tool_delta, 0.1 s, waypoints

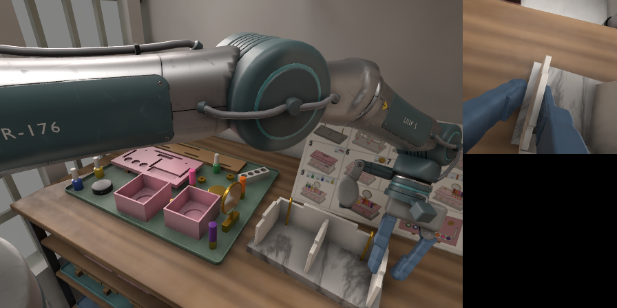R 296 412 318, -27 88 -38, -83 0 56, 20. Base. Camera 483, 2 49 87, 100 -4 0

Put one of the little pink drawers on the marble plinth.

R520509464500501500500 B500499500
